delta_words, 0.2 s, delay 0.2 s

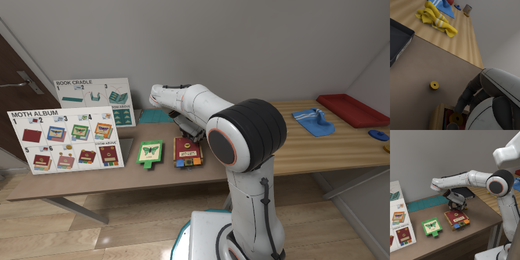R -5 538 473, -1 100 1, 98 1 -22, 7, tips 25 46 154, 25 87 155, 9 62 94, -14 58 83, -30 58 76. Base. Camera 594, 0 70 71, 100 0 0

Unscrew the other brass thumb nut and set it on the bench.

R right 4 up 2 near 1 ccw 43 close 7t500503499i501497499m500500498r500501499l500501497 B500500500
